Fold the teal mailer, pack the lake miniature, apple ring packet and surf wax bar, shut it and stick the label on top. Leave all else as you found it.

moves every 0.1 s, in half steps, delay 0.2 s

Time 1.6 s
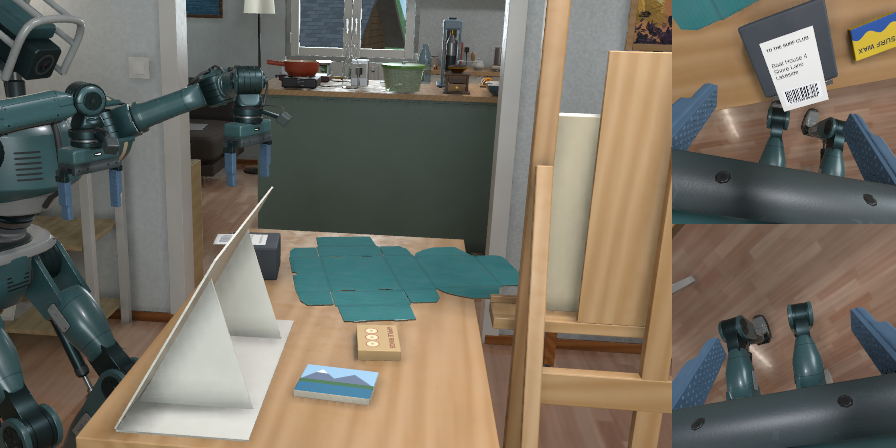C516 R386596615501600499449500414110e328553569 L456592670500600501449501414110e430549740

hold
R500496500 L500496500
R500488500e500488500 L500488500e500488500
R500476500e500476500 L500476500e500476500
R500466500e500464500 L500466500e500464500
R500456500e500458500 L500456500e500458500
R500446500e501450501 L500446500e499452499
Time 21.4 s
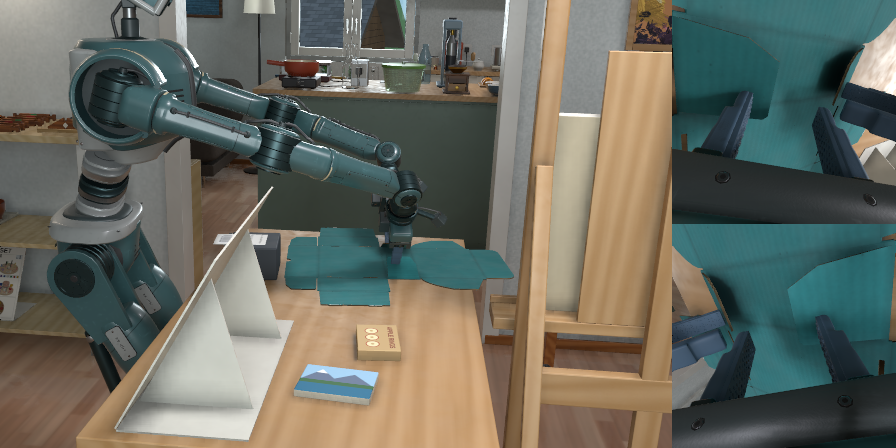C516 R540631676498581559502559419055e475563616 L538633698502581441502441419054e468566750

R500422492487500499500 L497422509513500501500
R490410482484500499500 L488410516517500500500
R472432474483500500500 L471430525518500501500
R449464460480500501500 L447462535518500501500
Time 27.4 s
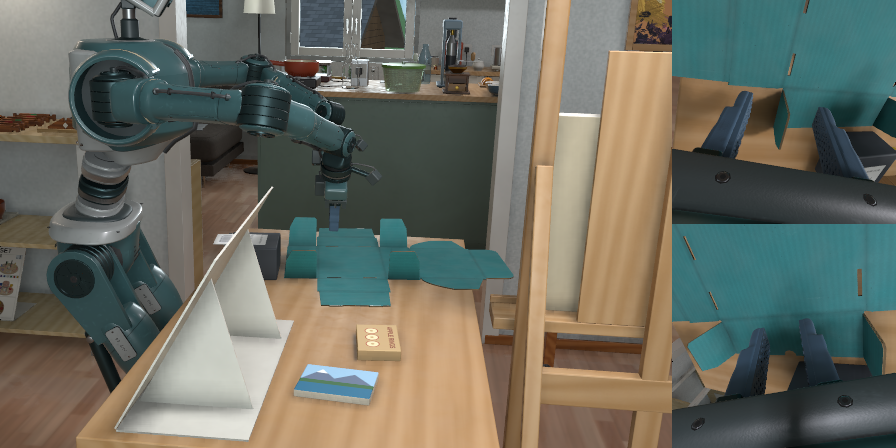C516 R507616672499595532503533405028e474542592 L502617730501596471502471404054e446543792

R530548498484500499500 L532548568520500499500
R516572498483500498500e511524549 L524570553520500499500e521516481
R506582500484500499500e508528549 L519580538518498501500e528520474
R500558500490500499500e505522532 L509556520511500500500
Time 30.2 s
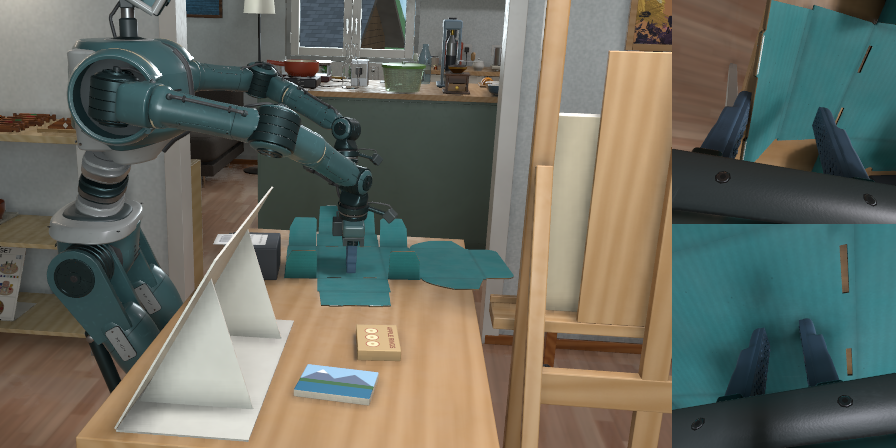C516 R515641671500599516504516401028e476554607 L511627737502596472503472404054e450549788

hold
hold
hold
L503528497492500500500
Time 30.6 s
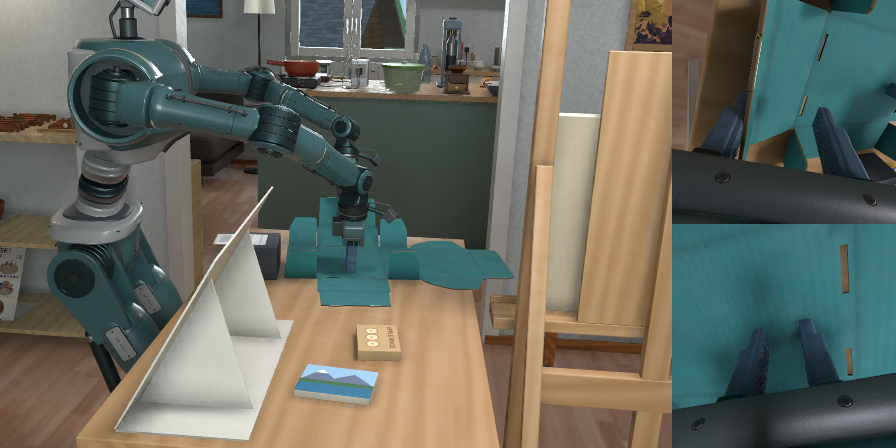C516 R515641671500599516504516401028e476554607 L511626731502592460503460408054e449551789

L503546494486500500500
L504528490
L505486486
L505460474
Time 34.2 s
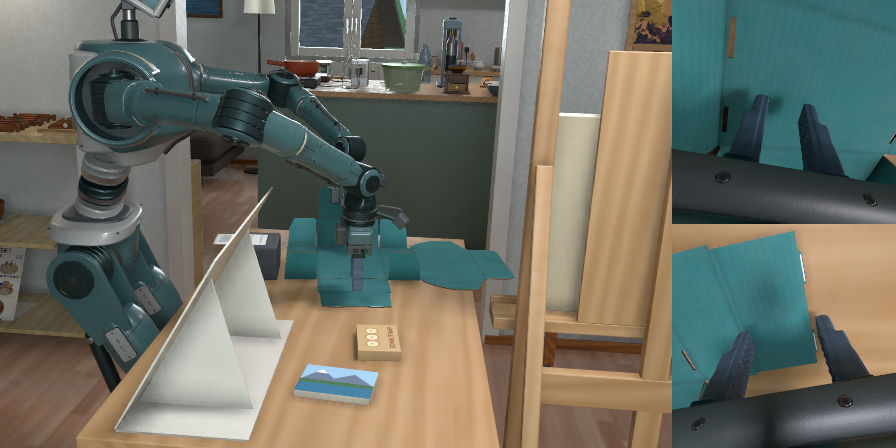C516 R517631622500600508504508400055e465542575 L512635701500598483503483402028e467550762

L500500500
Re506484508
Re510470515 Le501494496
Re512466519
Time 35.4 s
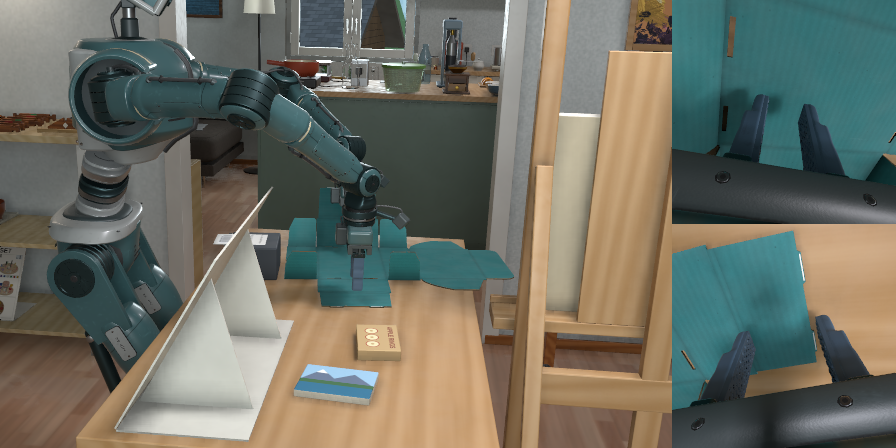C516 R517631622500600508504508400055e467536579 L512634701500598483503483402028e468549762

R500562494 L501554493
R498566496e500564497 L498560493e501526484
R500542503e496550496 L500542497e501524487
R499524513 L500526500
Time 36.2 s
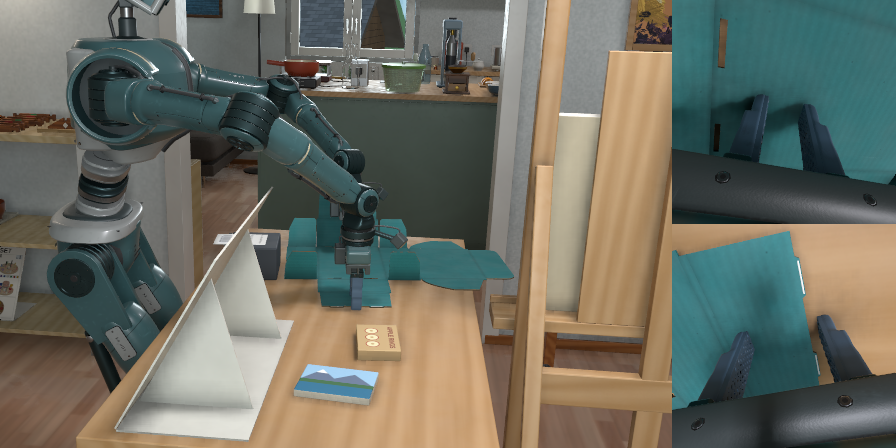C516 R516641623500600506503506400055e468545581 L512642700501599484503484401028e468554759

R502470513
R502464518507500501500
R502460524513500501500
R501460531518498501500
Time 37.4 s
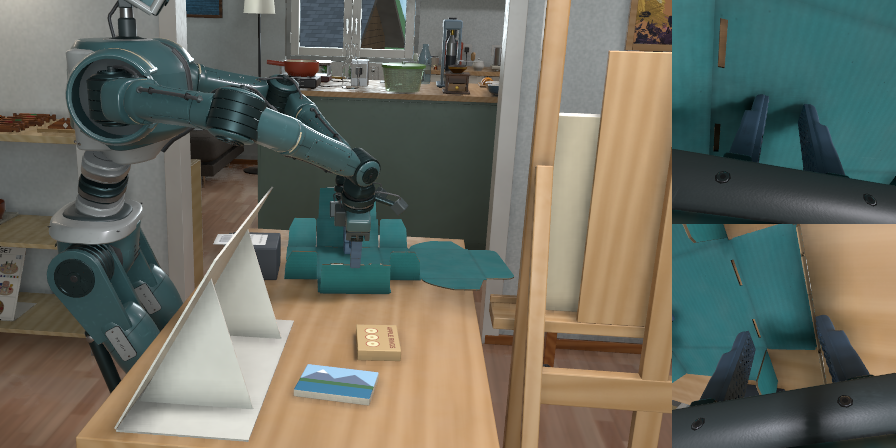C516 R516621638499593538503538407054e464543573 L512642700501599484503484401028e468554758

hold
hold
R503504494501500501500
R504486482496500502500e496480493 Le499512499
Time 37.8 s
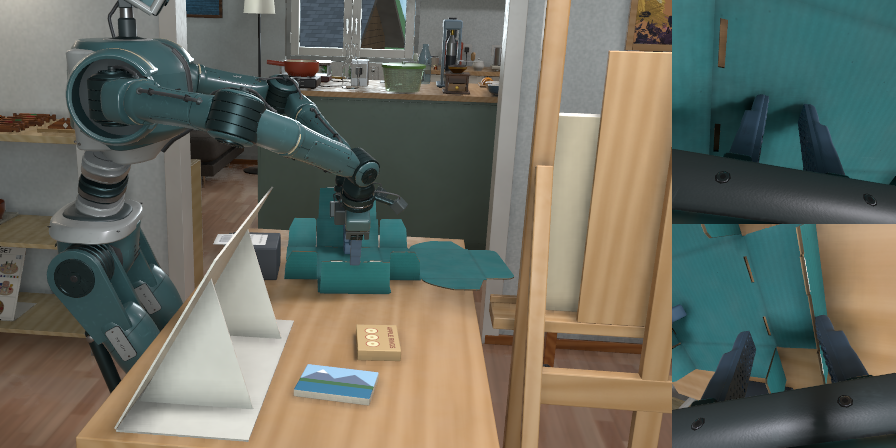C516 R516621639499592539503539408054e464543573 L512642700502599484503484401028e468554758

R504494457484498502500
R505514436473498499500
R504542432467500499500
R506556445467500499500
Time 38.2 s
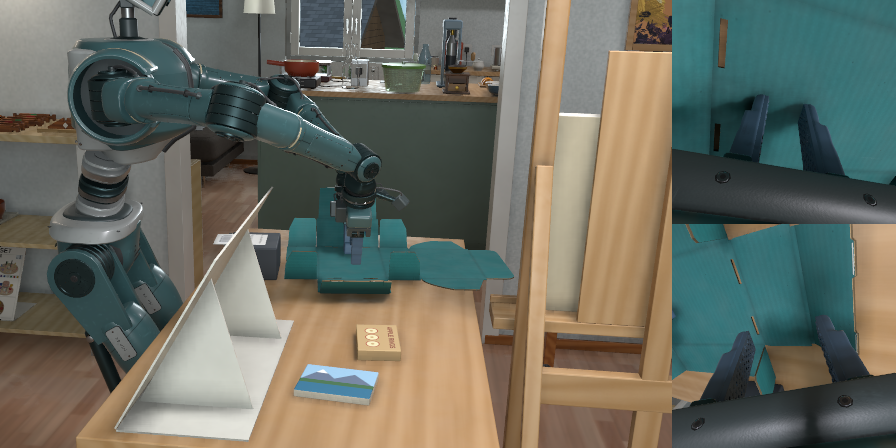C516 R516621631499596529504529404055e463540572 L512642700501599484503484401028e468554758

R505562472476500499500
R501560493484500499500
R502534513
R502504524503500500500
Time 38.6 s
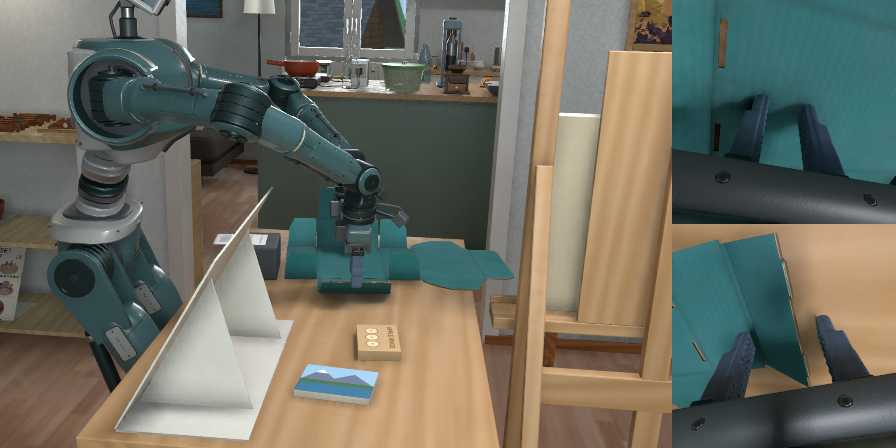C516 R516632623500599512504512401055e466542576 L512642700501599484503484401028e468554758

R504480528510500501500
R502470527517500502500
R502466532521500501500e492492485
R501468542527500501500e491498486
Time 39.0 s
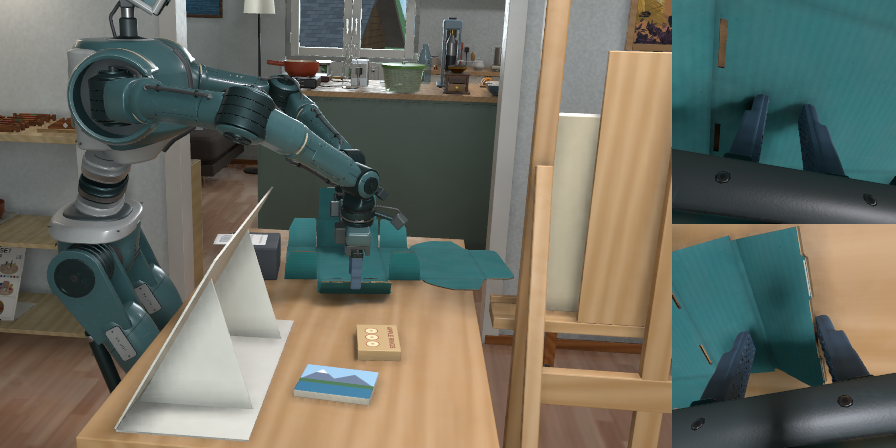C516 R516630628499599517504517402055e466542576 L512642700501599484503484401028e468554758

R500478550531500502500e493510487
R501490548533500503500
R502498532521500501500
R505500513508500500500
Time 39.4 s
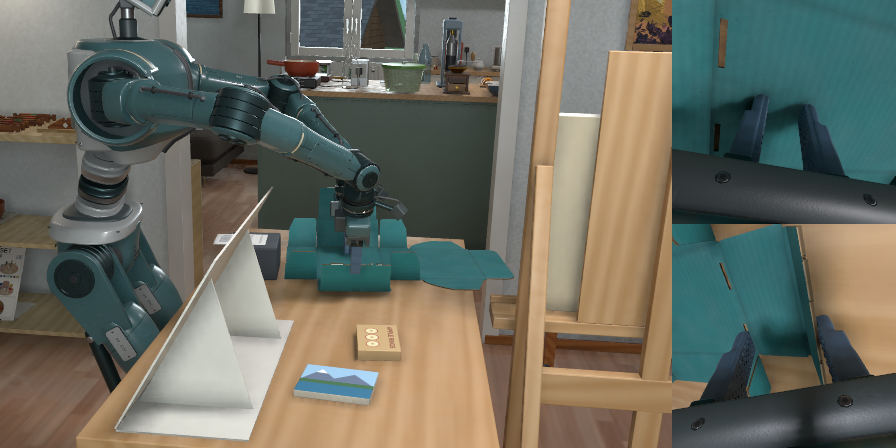C516 R515625638498593537503537407055e464543574 L512642700501599484503484401028e468554759

hold
hold
hold
hold
hold
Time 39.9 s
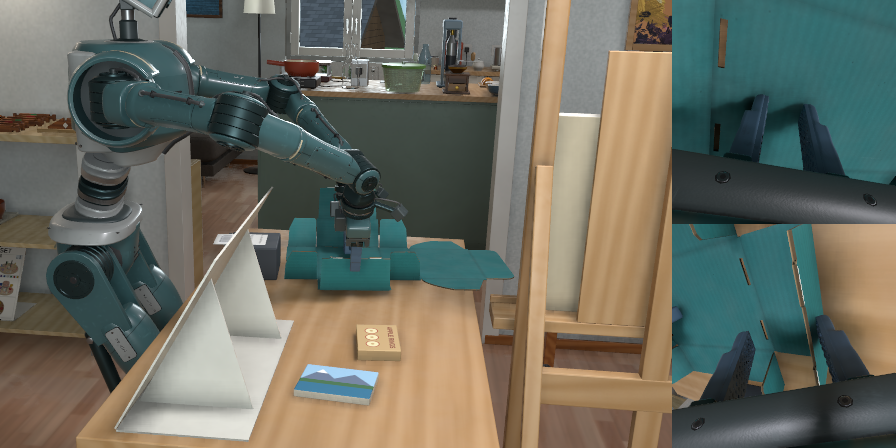C516 R516624639499592540504540409055e464544573 L512642700501599484503484401028e468554759

R504506501
hold
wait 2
R504530504508500500500
R503548506516500501500
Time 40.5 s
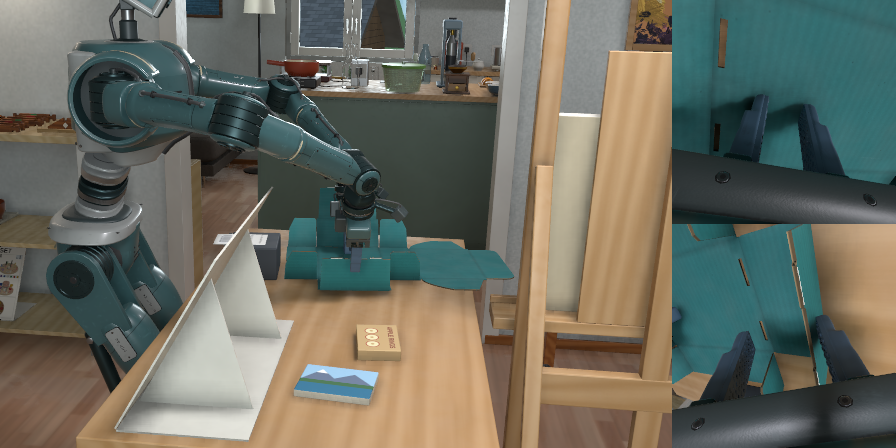C516 R516625639499592540504540408055e464545573 L512642700501599484503484401028e468554759

R502530510
R503488517501500501500
R502460530
R502454538
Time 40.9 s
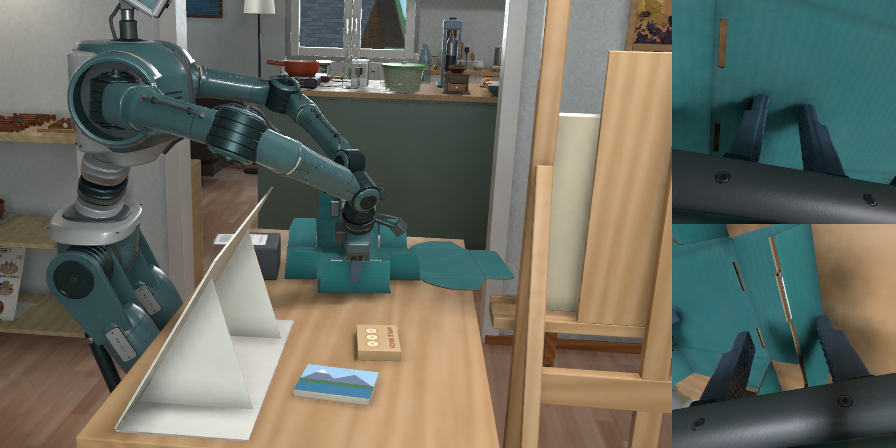C516 R516629641498589546503546411055e464549573 L512642700501599484503484401028e468554759

R503454547503500500500
R502458557506500500500
R500466566511500500500
R501474572517500502500e512502519
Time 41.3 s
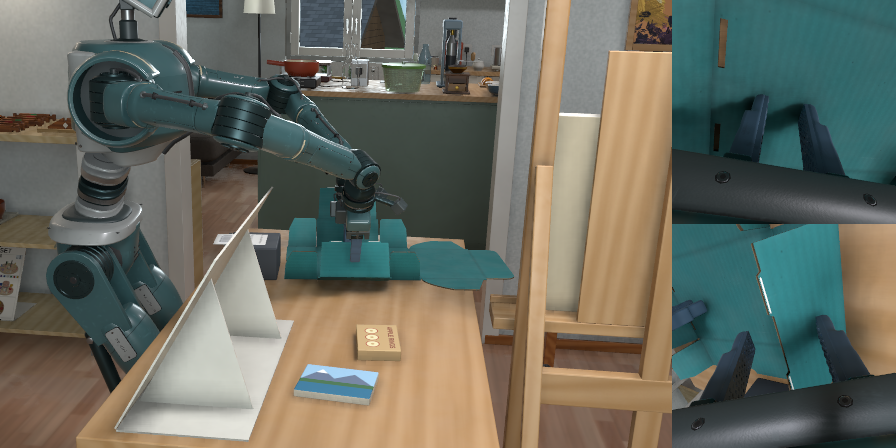C516 R516619649498589546503546412055e466544576 L512642700501599484503484401028e468554759

R501486572523500502500e509516517
R500496566527500501500e508528515
R500508558527500501500
R503516547526500502500
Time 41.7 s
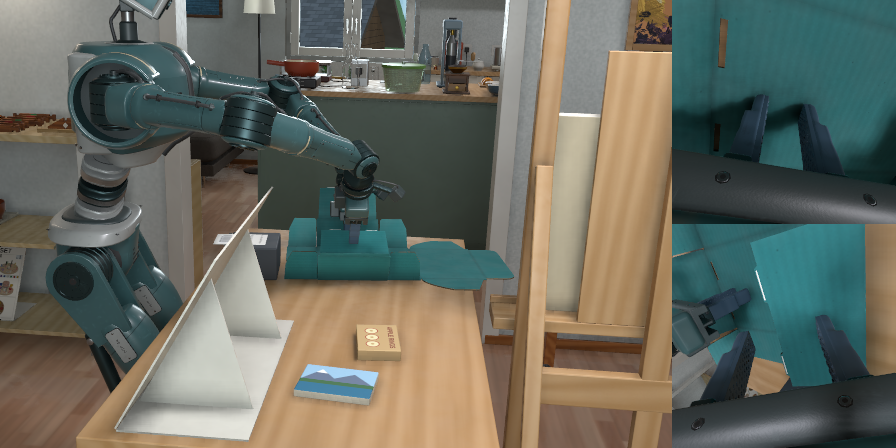C516 R515614664498581559503559419055e468547580 L512642700501599484503484401028e468554759

R502516527516500501500
R503504508
R504464493492500500500
R505428483482500502500 L500518500
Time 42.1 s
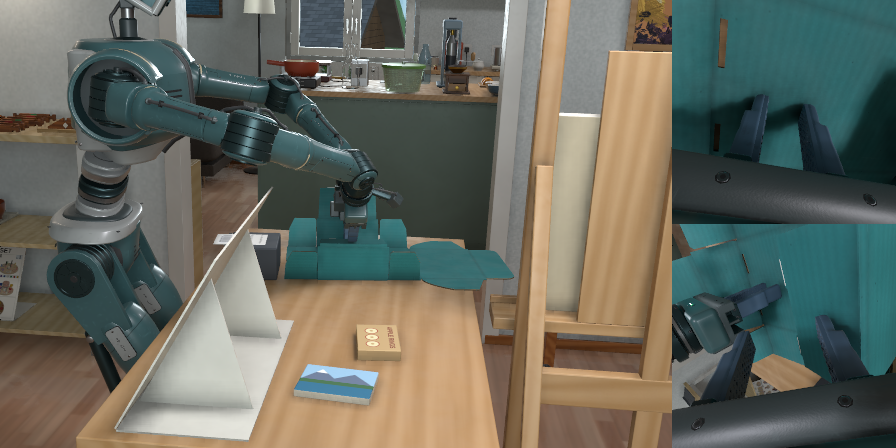C516 R515616670498574568503568427054e468552581 L512642700501599484503484401028e468554759

R501414482476504502500 L501488499497502500500
R495430485479510505500e497424497 L504454498496508499508
R483458492483518509500 L513446495497520494500
R472484498488526513500 L520462497498532493511
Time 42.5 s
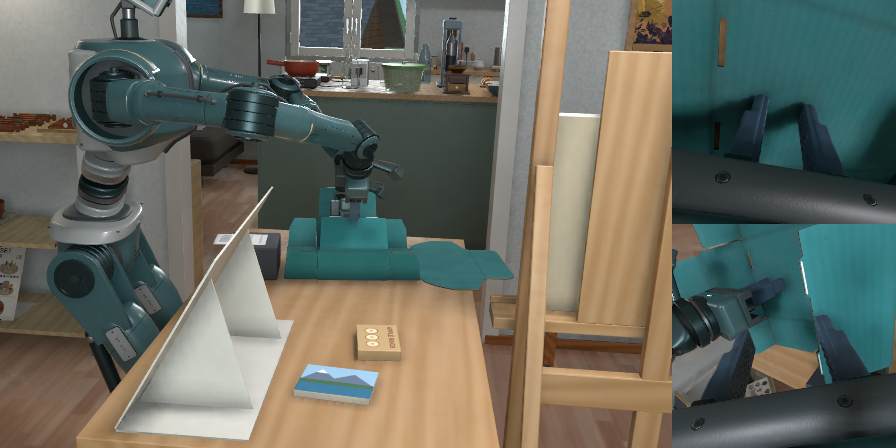C516 R515601667498582557500557418055e468538580 L513639699500599483501483401032e468552760

R468502502489532517500 L525484494500538494500
R470508502491534519500 L525490494500540494508
R469508504489534517500 L525488494501540493500
R466508504489534517500 L527486495500540492507
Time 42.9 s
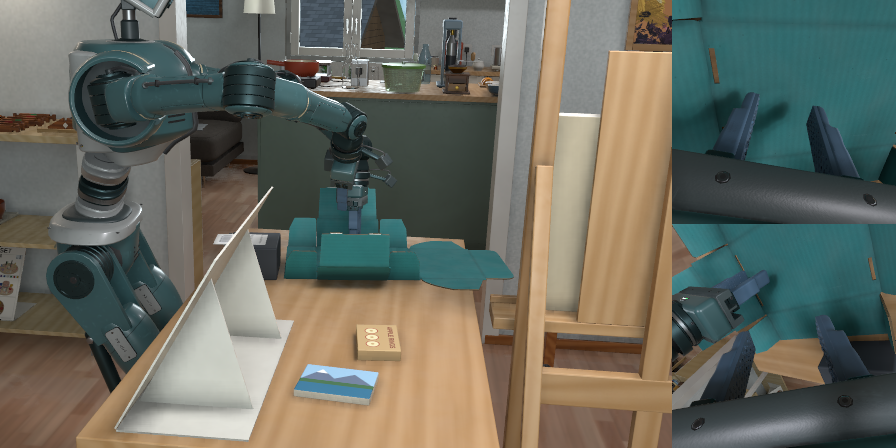C516 R508599667500587550476549416055e467530580 L517633698500598483476483404051e469551758

R466508504491534516500e499466513 L525488494500540492500e507496481
R466508504492534517500e499466516 L525490494501540493507
R468506502491534519500 L525488494501540493500
R468506505489534517500 L525488494500540492507
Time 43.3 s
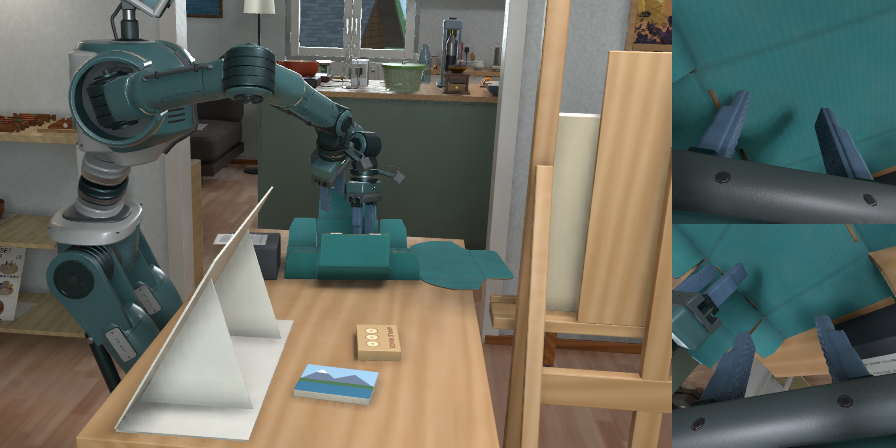C516 R501600668501590544451539422055e467523583 L523631697501599483449486415066e470551754

R469508509491534516500 L525488494500538492500
R468512514489534514500 L527488495501538493507
R469516521488534513500 L527492495501540493500
R470516529486536512500 L527498498501540490530
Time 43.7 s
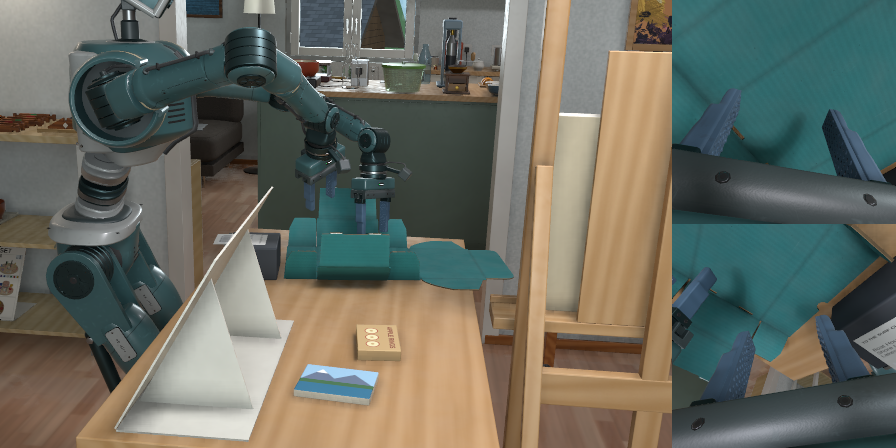C516 R495602669501593537429526435055e468518588 L528628696501599483427489433080e471552750

R473520538485536510500 L531506502501538487500
R474522545485534508500 L536512506502536486500
R475526553483534503500e507472609 L537520510505536483500
R475528559480534503500e502476620 L537522510505534483500
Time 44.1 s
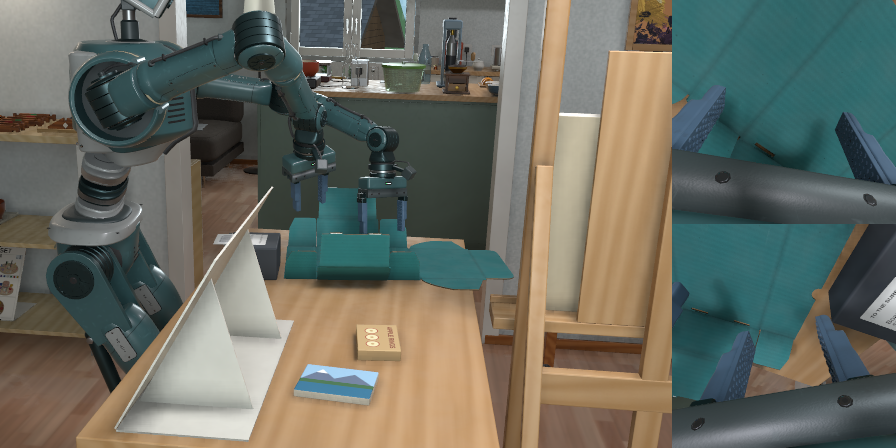C516 R489606677502596527413515452055e470512603 L535629696504599483410496456106e472554745

R476528563480534503500 L523516508503520489500
R478532561482534502500
R479546552483532500500e501528592
R481564537486530500500e510556568
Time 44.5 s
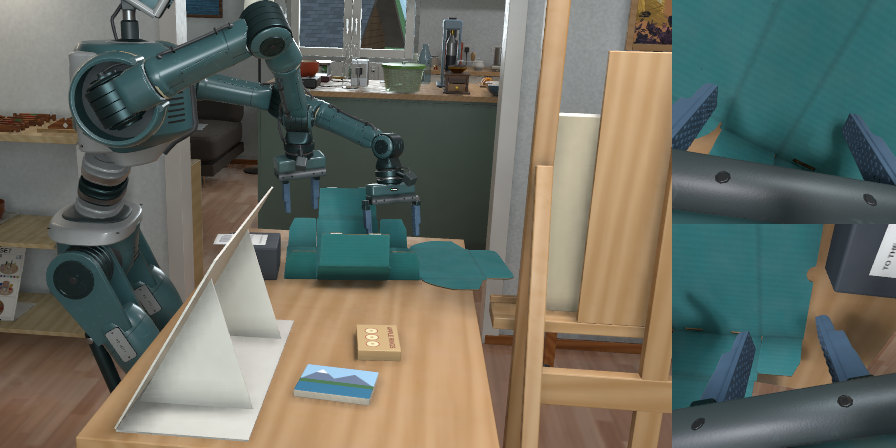C516 R484612690505599512404508474055e470509628 L540632698509598484404504471110e472556742

R484586520487530499500e518578548
R487592505490526496500e519586529
R492564500493516496500e513560512
hold
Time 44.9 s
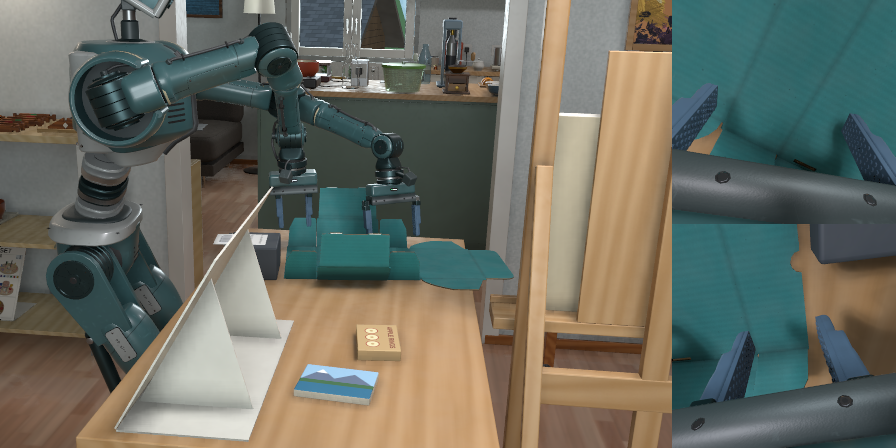C516 R481626695506600502401506491055e472519637 L540632698509598484405504470110e472556742

hold
hold
hold
hold
R499500499
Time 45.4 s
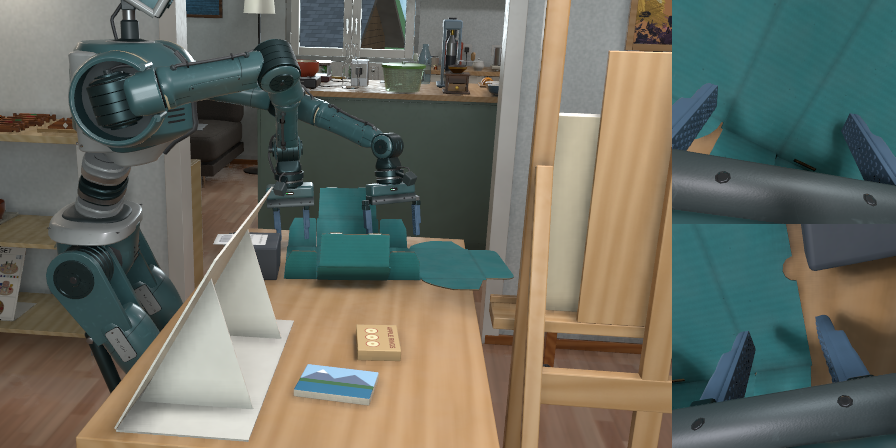C516 R480631694508600500400508496055e473526639 L540632698509598484405504470110e472556742

R499498499
hold
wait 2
R503532503e507536498 L501536501
R504560504e514572491 L502568504
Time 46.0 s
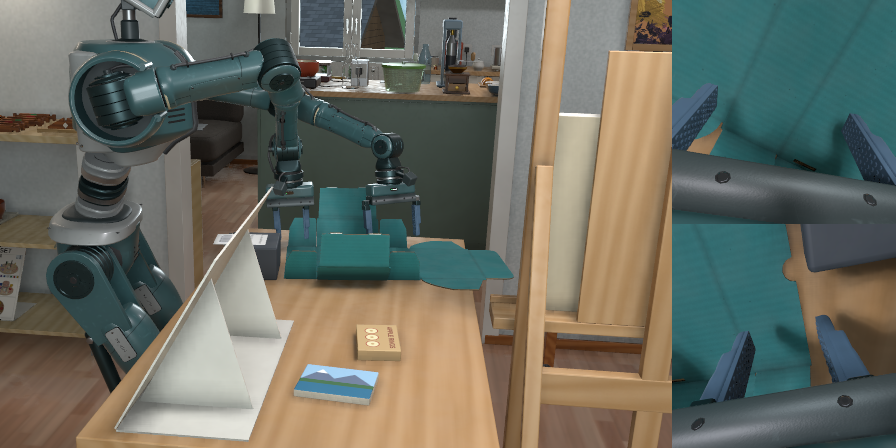C516 R480631694508600500400508496055e473526639 L539632698509598484405504470110e472556742

R504564504e512580490 L500576503501502501500
R507544501e508560486 L501554501
R518526501e507548481 L499530499e495518482
R533512501e505540477 Le496510493
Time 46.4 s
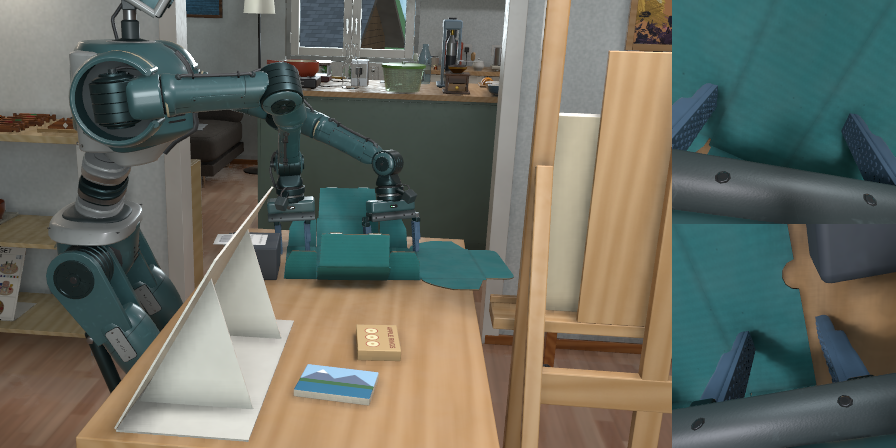C516 R481641695508600500400508496055e475537638 L540642698508598485404504471110e471562738

R535502500501502499500e505528474
R533484501e504504484
R524462501501502490500
R524448501500500486500
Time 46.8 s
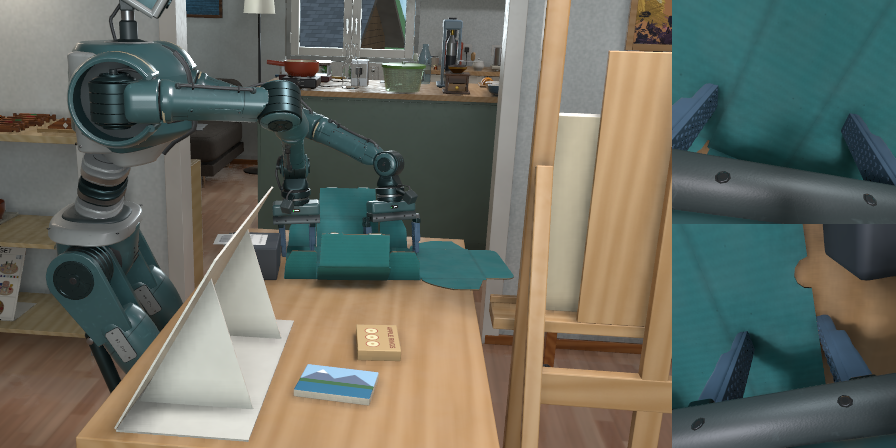C516 R483641695505600500400505496057e477546633 L540642698507598484404502471109e471564735

R503464500
R479492499501500496500
R472530498502500504500
R490552499500500506500
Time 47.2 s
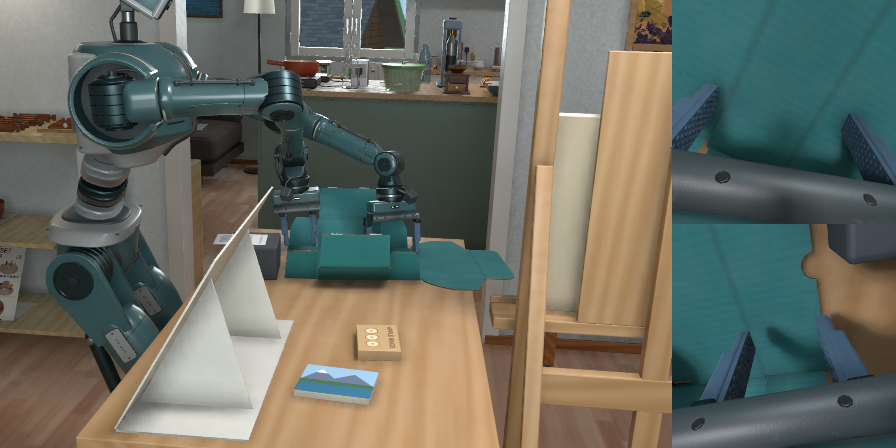C516 R483635695510599500401510496055e477540632 L540642698507598484404502471109e471564735

R513540501
R528512502500500497500
R528484502501500484500
R516470501501500473500
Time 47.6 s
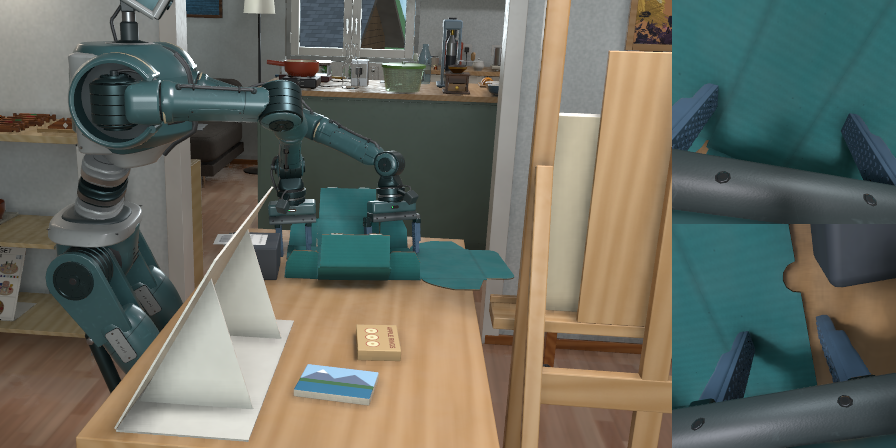C516 R484641695509600500400509496055e477545633 L540642698507598484404502471109e471564735

R518458501502500466500e497454509
R523456499502500463500e499466501
R530454501501502467500e499474501
R538456500501502476500
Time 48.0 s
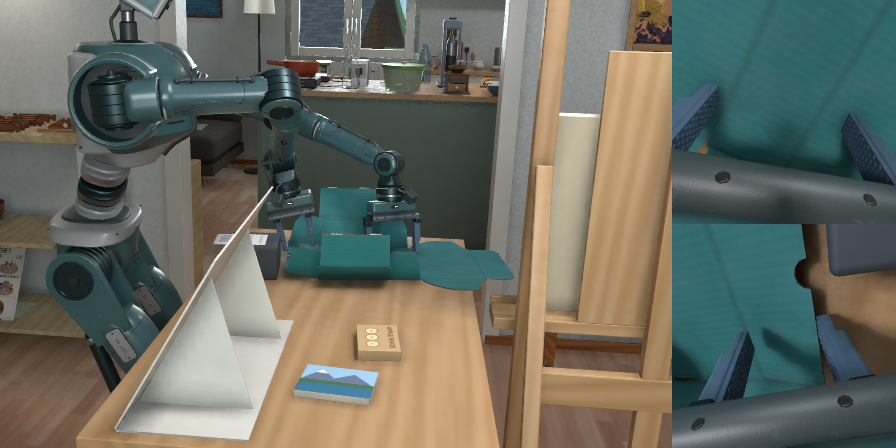C516 R484635695528596501404528496056e476538634 L540642698507598484404502471109e471564734

R550462503
R558470503501500496500
R554482501499500507500
R552490500499500518500
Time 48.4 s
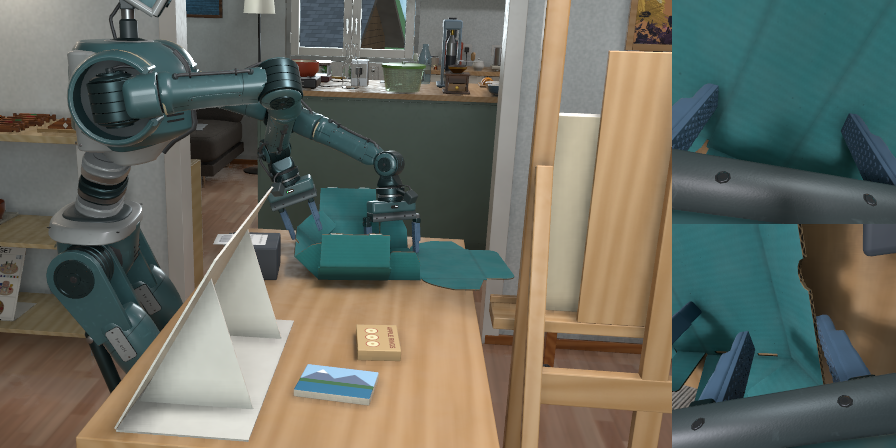C516 R491627696536593501407536497055e476534633 L540642698507598484404502471109e471563734

R547500500499500527500
R538506500501500531500
R524504501499500521500
hold
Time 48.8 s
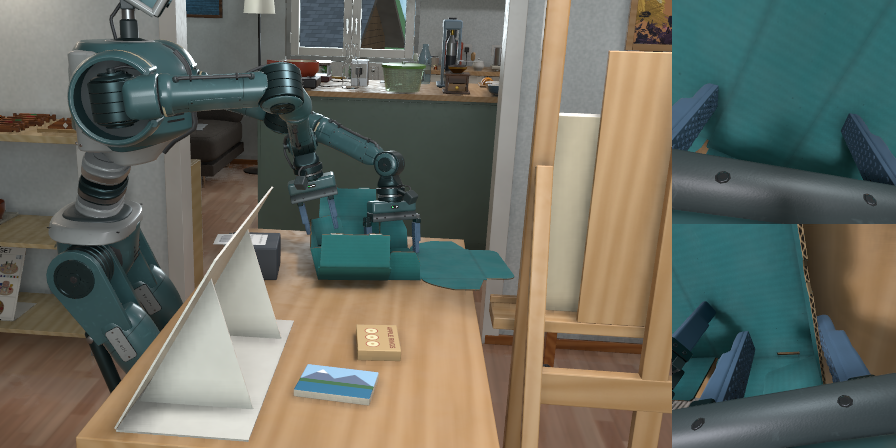C516 R499626696519598500402519497055e477538630 L540642698507598484404502471109e471563734

R508500500500500500500
hold
R507504493500500500485
R502518460500498506500
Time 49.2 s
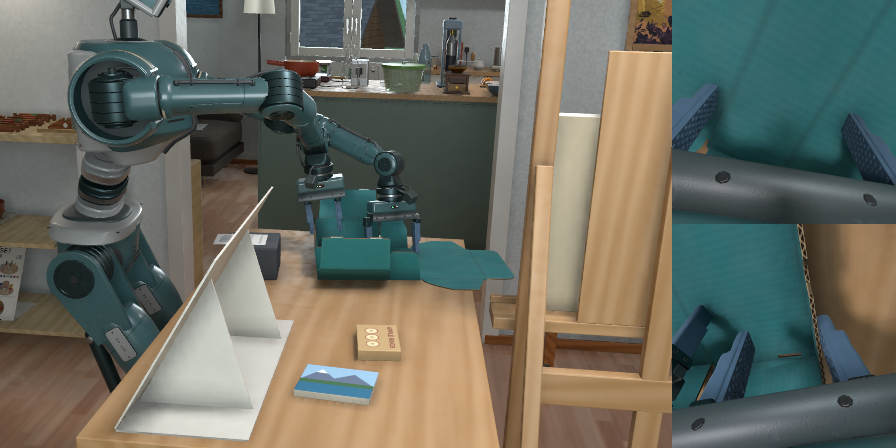C516 R500626696515599500401515497055e477540630 L540642698507598484404502471109e471563734

R498536421499498513477
R500548401499498516500
R500554407499498516500
R500556442499500516500 L499526501
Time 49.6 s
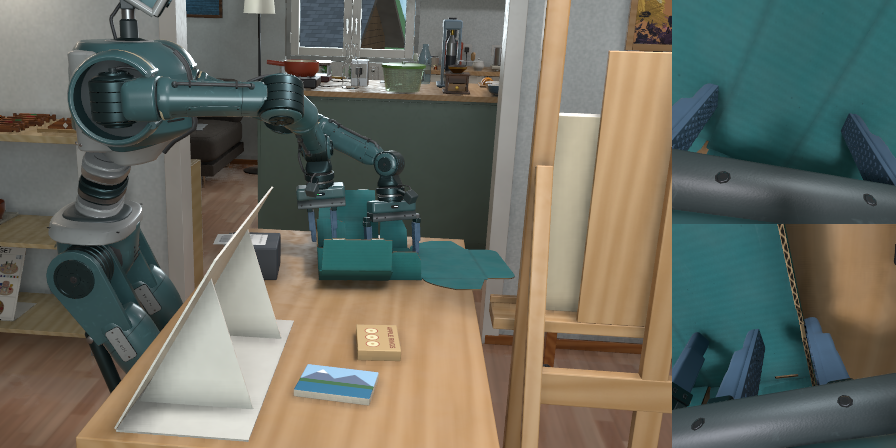C516 R499632684507600501400507495033e478542620 L540642698507598484404502471109e471563734

R502554477498500514500 L499520501
R504548496497500509500 L499484499506506497500
R503540500499500504500 L497442497511512500500
R500534500 L500410500511514500500
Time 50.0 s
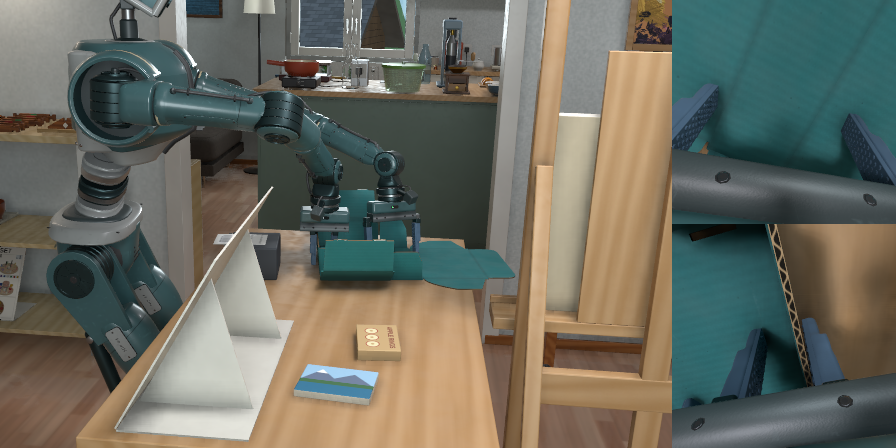C516 R499641676498600500400498495032e478549616 L539642698506599485404502472110e471563735

L500414511510516504500
L500438538511516505500e505450527
R499534499 L497458558511518505500
L495482584511520505500
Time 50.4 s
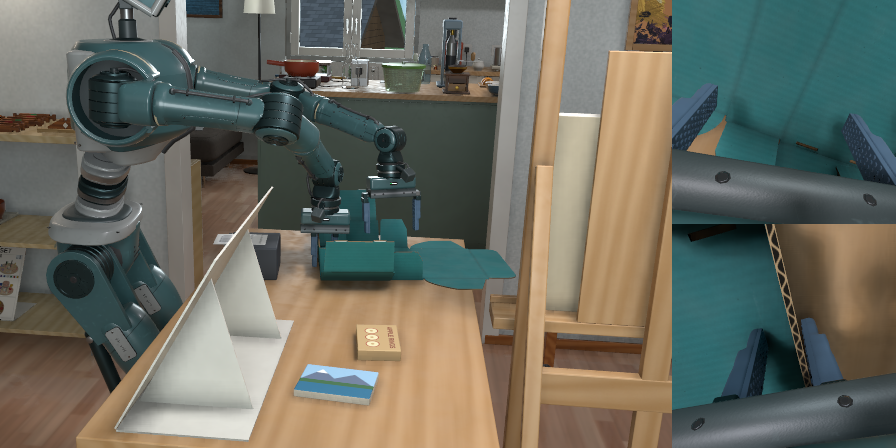C516 R499641676500600500400500495031e478549616 L538624700504600492401503483110e473552740

L496496592511520505500
L498504564
L502504524503504503500
hold
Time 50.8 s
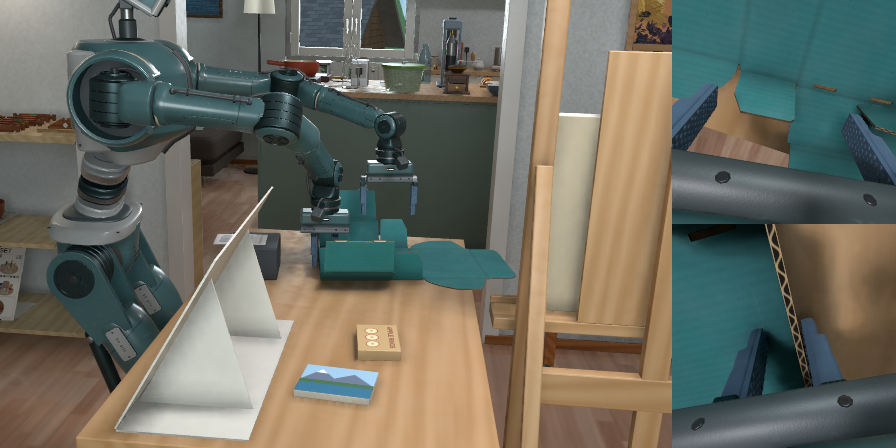C516 R499641676500600500400500495031e478549616 L537621716501600499400501495110e472549748

L504504498
hold
hold
hold
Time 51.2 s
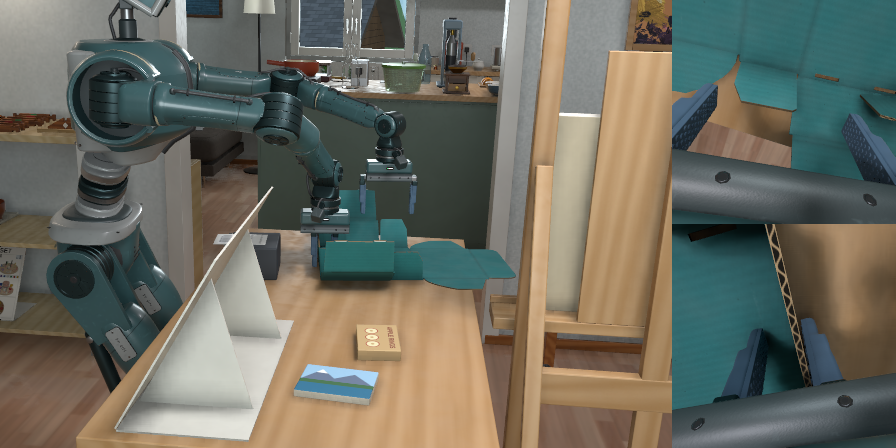C516 R499641676500600500400500495031e478549616 L536621717500600500400500496110e472549749

hold
L507506501
L510508501
hold
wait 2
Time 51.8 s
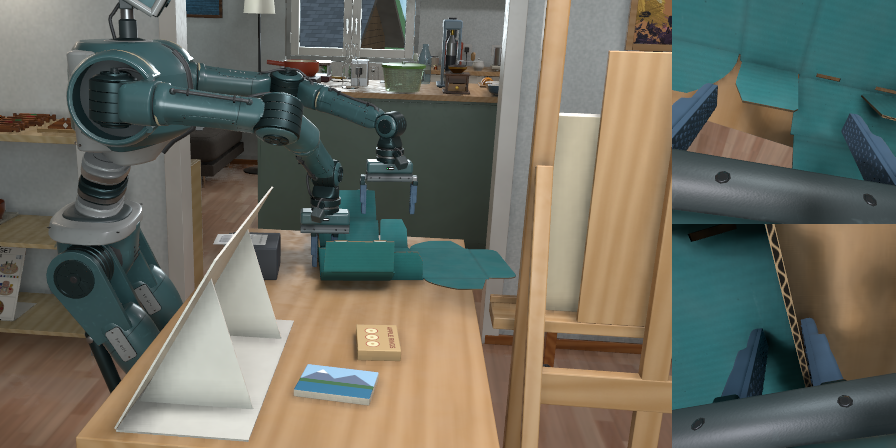C516 R499641676500600500400500495031e478549616 L537622717500600500400500496110e472549748

L504532504
R499536499 L506558508500498500500
L506572511
R500538500 L505562510500498500500
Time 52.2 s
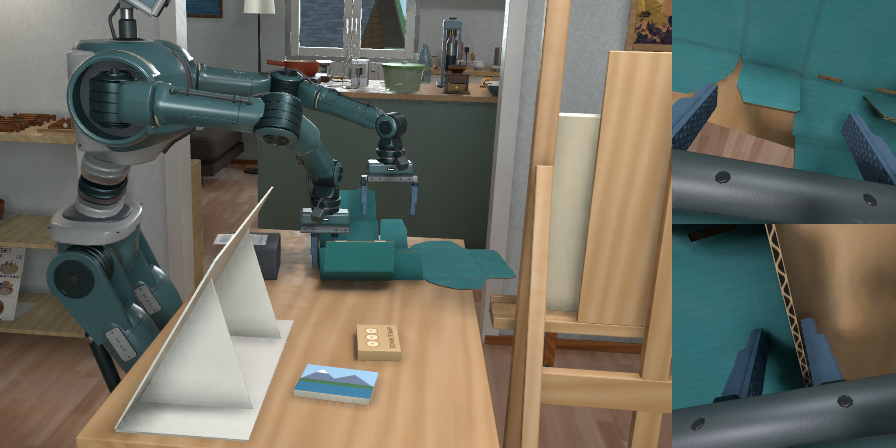C516 R499641676500600500400500495031e478549616 L537625717500600500400500495110e472552747

L493538504
L482510502e499488530
Re499520513 L482492502
L482488499
